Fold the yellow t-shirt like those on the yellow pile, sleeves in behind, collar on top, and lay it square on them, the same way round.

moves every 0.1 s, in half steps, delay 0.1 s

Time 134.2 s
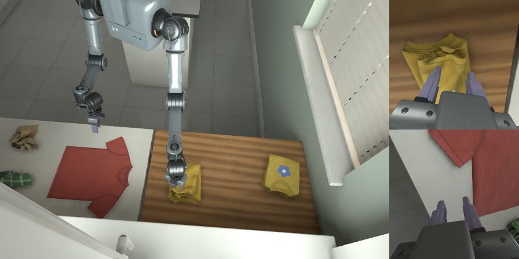C559 R374807431483597483497482402034e368764520 L489809354500600500408500538050e484754444

L483514499500494500500
L486516499500494500500
L490516500500494500497
L493518502500494500500
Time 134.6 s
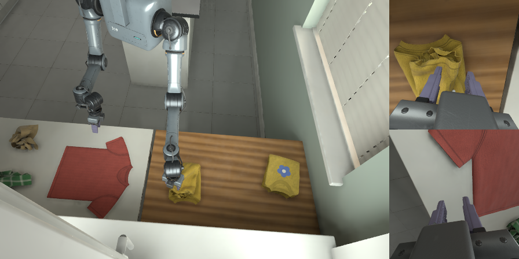C559 R374807431483597483497482402034e368764520 L485812354500600500406500534047e483754444

L497520500
L498524499
L500528500
L500528500
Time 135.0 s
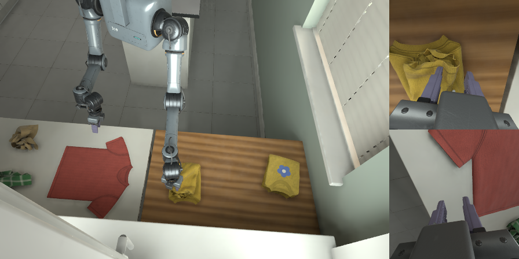C559 R374807431483597483497482402034e368764520 L484817354500600500405500531044e482753444

L499524502
L500518500
L500510500
hold
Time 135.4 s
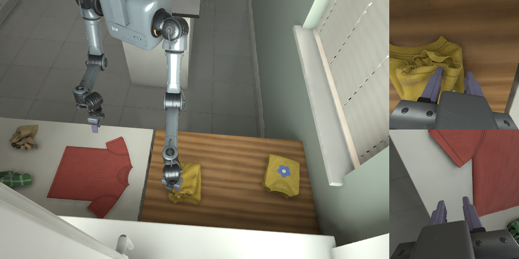C559 R374807431483597483497482402034e368764520 L484822354500600500405500531044e482753443

L500500500
L500500500500500500491
hold
hold
L500502500
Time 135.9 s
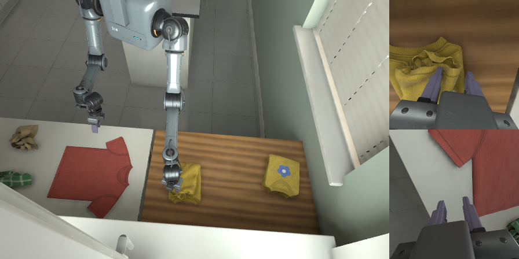C559 R374807431483597483497482402034e368764520 L484823354500600500405500531037e482753443

L500502500500500500489
hold
L498500499500500500490
hold
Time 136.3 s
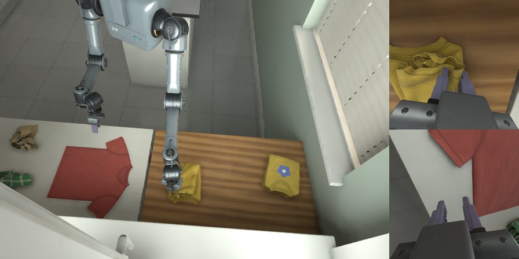C559 R374807431483597483497482402034e368764520 L484823354500600500405500531017e482753443

L500500500
hold
L500500500500500500493
L500500500
hold
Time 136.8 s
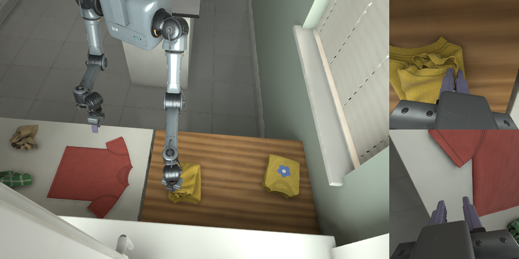C559 R374807431483597483497482402034e368764520 L484823354500600500405500531005e482753443

hold
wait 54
L500496500497498500500
L500488500494498501500
R500500500 L500482503493498502500
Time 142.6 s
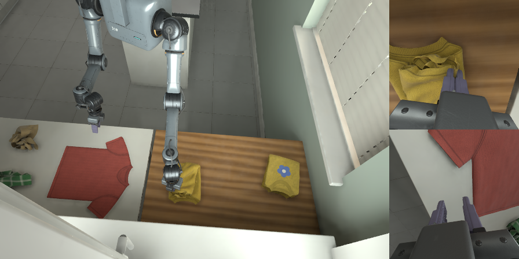C559 R374807431483597483497482402034e368764520 L484822354500600499405500531005e482753443

L502476504492496501500
L505472504490494500500
L505472504489496501500
L503472505489496501500
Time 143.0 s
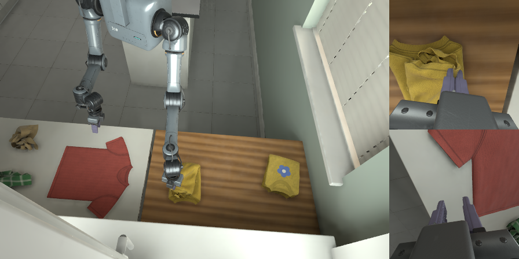C559 R374807431483597483497482402034e368764520 L485817354500600493404502528005e482757449

L503472505490496500500
L505472507489494501500
L506472508486494501500
L508472512484494500500
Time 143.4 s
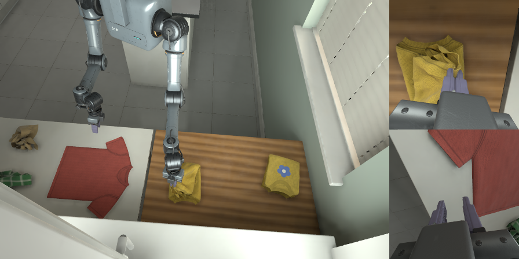C559 R374807431483597483497482402034e368764520 L486811355499599484403503524005e482760455

L510472513482494500500
L510472513483494502500
L510472516483494502500
L512472517484494500500
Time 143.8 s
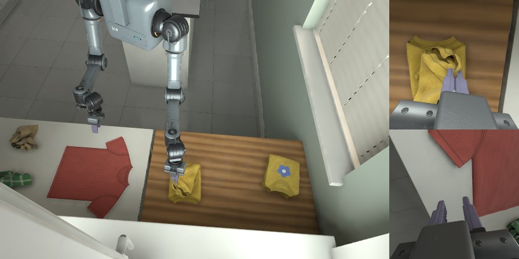C559 R374807431483597483497482402034e368764520 L488805358499596471402505519005e481764463

L512474520484494500500
L511478515487496500500
L507486511492496501500
hold
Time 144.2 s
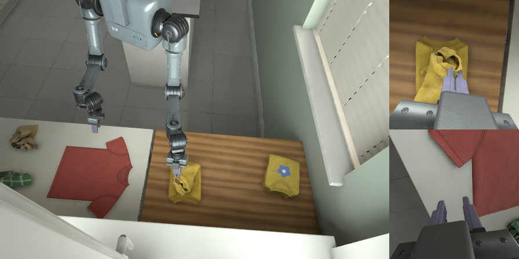C559 R374807431483597483497482402034e368764520 L490799362500592461401507515005e480766472

L500498500
hold
hold
L500500500
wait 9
L502494507498500499500
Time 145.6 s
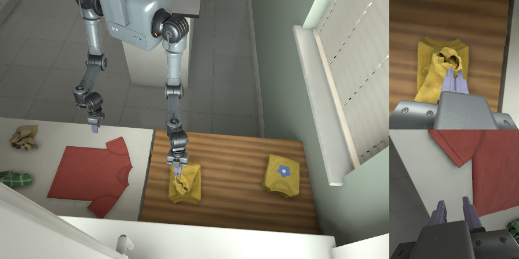C559 R374807431483597483497482402034e368764520 L491798363501591459401507513005e480767473

L505490512498498499500
L509488520498496499500
L511484522497496497500
L512482523497496497500
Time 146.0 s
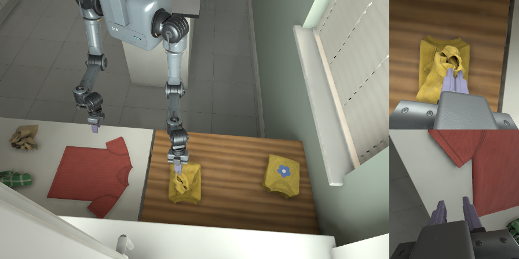C559 R374807431483597483497482402034e368764520 L492796365502591458401508512005e481767476

L512484523498496499500
L509486520498496499500
L506488515
L504492508500498497500
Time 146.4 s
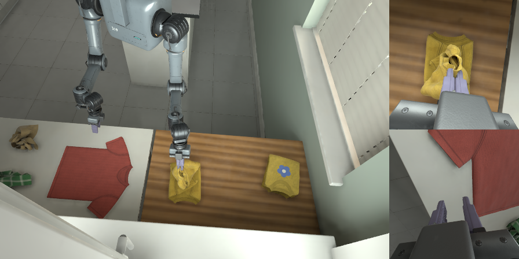C559 R374807431483597483497482402034e368764520 L494793370505590457401509509005e484768480

hold
L500500500500500500500
hold
L500500500
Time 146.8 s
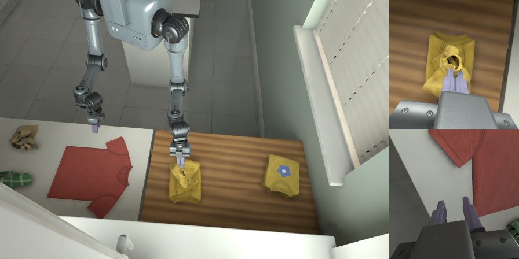C559 R374807431483597483497482402034e368764520 L494792371506590456401510508005e486768481

hold
hold
B496498500
B486494500
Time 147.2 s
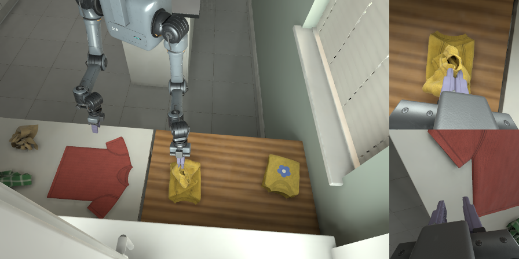C559 R374807431483597483497482402034e368764520 L495792371506590456401510508005e485768481

B474488500
B463483500
B454479499
B447476499
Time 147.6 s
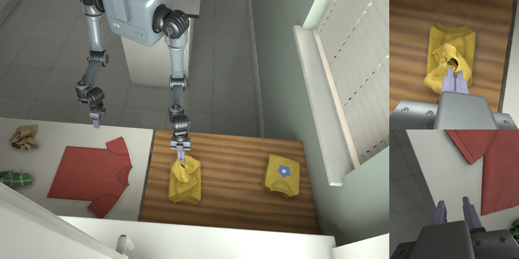C559 R374807442483597483497482402034e369764531 L495791382506590456401510508005e486768492

B444475499
B444475499
B448476499
B454479500
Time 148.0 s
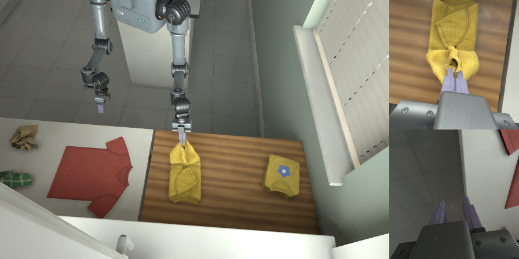C559 R375807469483597483497483402034e370764558 L496792409505590457401510509005e487768518

B462483500
B472488500
B484493500
hold
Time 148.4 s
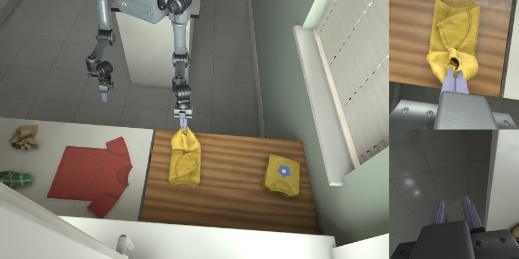C559 R376807489483597483497483402034e371764577 L496792428505590456401510509005e488768537

hold
hold
hold
hold
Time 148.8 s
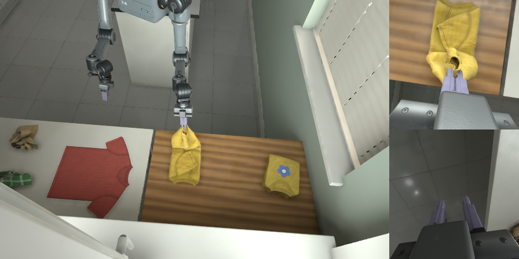C559 R376807489483597483497482402034e371764578 L496791428505590456401510509005e488768539

hold
hold
hold
hold
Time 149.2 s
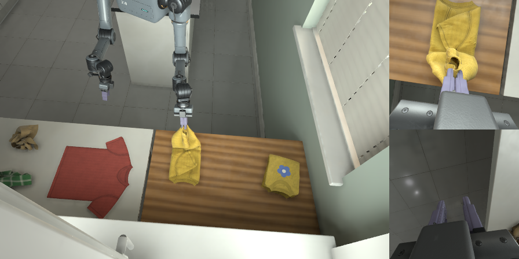C559 R376807489483597483497482402034e371764578 L496792428505590456401510509005e488768539

hold
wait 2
L502500504498500499500
L502502510497498497500
L504504517495498496500
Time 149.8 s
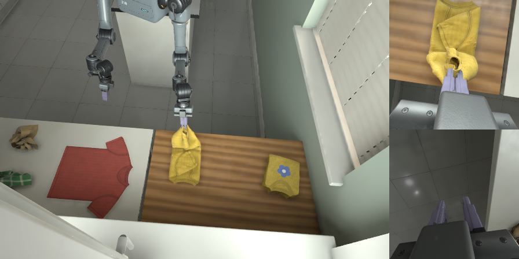C559 R376807489483597483497482402034e371764578 L497792429506590456401511509005e488768539

L506504521494498495500
L505506525491496495500
L506508528491496495500
L506510531491496495500
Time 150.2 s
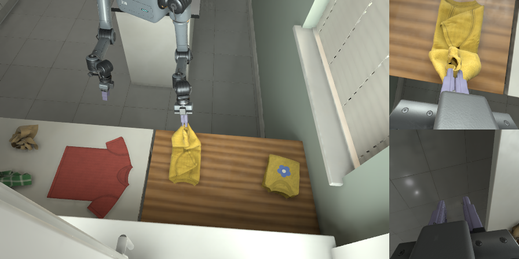C559 R376807489483597483497482402034e371764578 L498793433510587452401514506005e492769547

L506512531489496494500
L507514532491496492500
L507514532491496492500
L509514530491496492500
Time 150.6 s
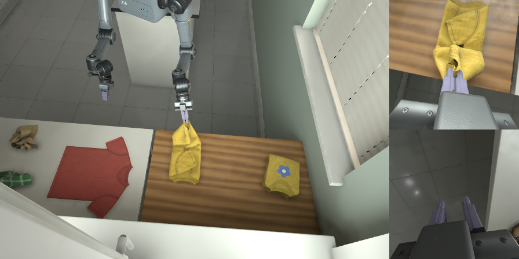C559 R376807489483597483497482402034e371764578 L499795440515583446402519501005e499768557

L506516531491496495500
L506518531491498495500
L506522531489498494500
L507524532489498494500
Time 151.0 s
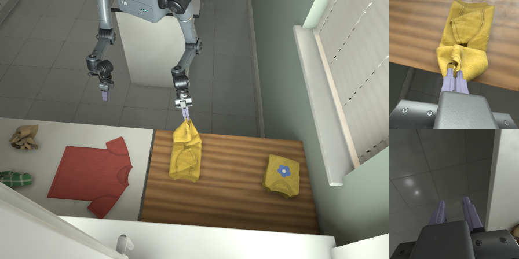C559 R376807489483597483497482402034e371764578 L501799447520578441403523497005e507765566

L506526534491500495500
L505528532491500495500
L506530531489500494500
L506530528489498494500
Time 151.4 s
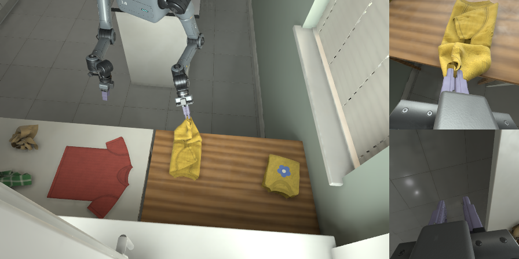C559 R376807489483597483497482402034e371764578 L502804454524572435404527495005e510762575

L505530525491498495500
L503530521491500495500
L505530519491500495500
L503528518493500496500
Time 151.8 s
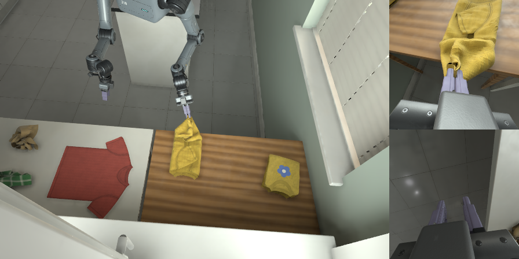C559 R376807489483597483497482402034e371764578 L503811459527566430405531492005e509759582

L501524514494500498500
L501518508496500499500
L501514506497500500500
hold
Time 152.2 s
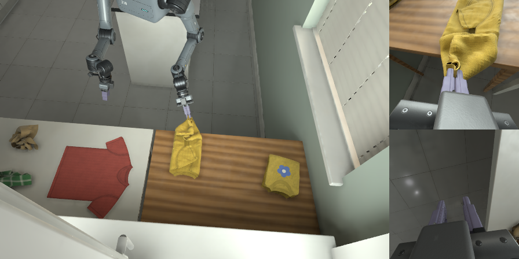C559 R376807489483597483497482402034e371764578 L503816462528562427406532491005e509758584

L502502501
hold
hold
R500500497498504499500
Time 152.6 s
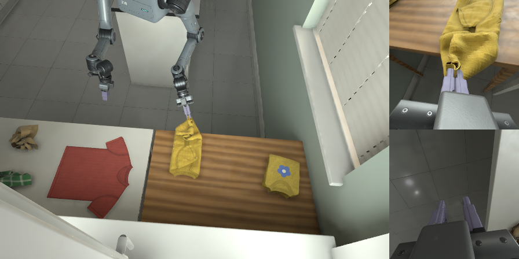C559 R376807489483597483497482402034e371764578 L504817463528562427406532490005e509758585

R498500493497508497503
R496500489498512496500
R495500488497514495500
R496500486495518493500
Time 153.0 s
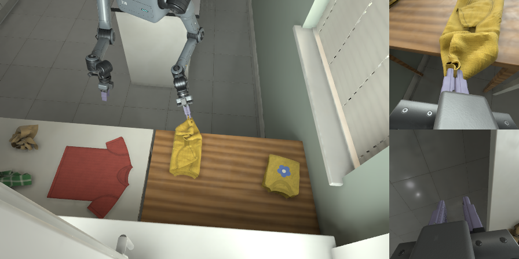C559 R375807488484597483491481402034e370764578 L504817463528562427406532490005e509758585

R494500482495522493504
R492498478494526492500
R492498475492530491500
R492500475490532490500
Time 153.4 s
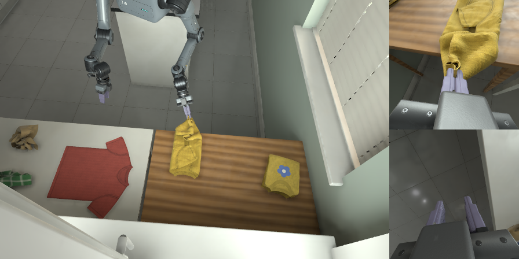C559 R374807484486597481474478406040e368763576 L504817463528562427406532490005e509758585

R490500474490532490504
R492498472490530490500
R493498474492530488503
R492500475493532489500
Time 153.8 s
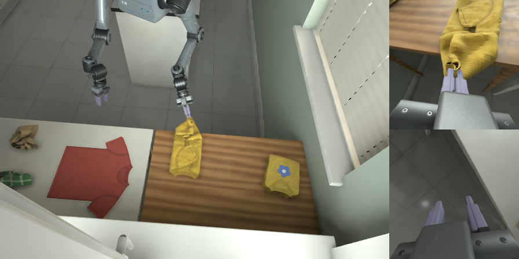C559 R372807478489597478451475417044e365762574 L504817463528562427406532490005e509758585

R492500475492532491500
R490500474490532490500
R490500474490532490504
R490498474492530491500
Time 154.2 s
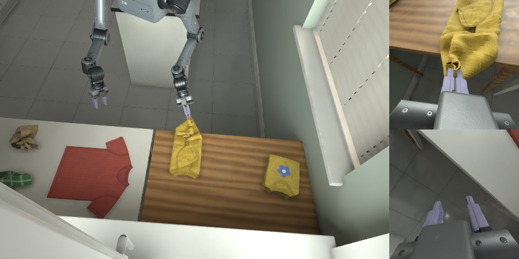C559 R370807472491596474430476433047e363761572 L504817463528562427406532490005e509758585

R493498474492530491500
R493498474490532490500
R492500475492532488505
R490500474492532488500
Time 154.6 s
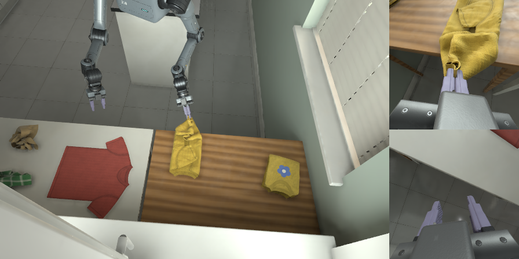C559 R369806466492595471415478453051e362760570 L504817463528562427406532490005e509758585

R492498472490532490500
R493500474492530491500
R492500475492530491504
R492500475490532490500
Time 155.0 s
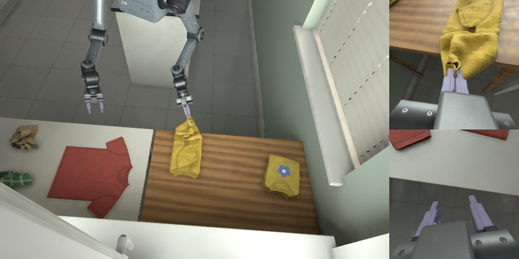C559 R367807461492594467404483476056e362759568 L504817463528562427406532490005e509758585

R493498474490532490500
R493498474492532491500
R492498475492530491504
R492500478492526491500
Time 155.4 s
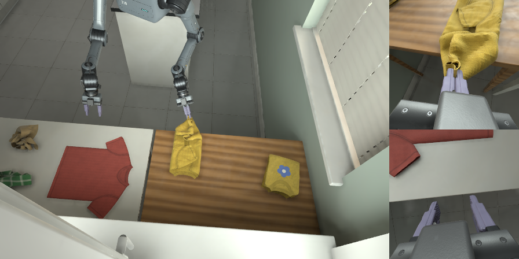C559 R365806455491592463400490501060e363757565 L504817463528562427406532490005e509758585

R492500481494524492500
R494500482495520493500
R496498483495516493500
R498500490497514495500
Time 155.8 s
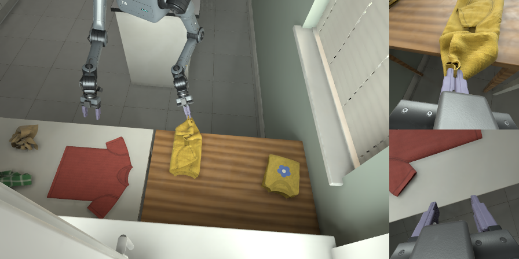C559 R363806450489591460402497520064e364756563 L504817463528562427406532490005e509758585

R497500495497510497503
hold
R498500499
hold
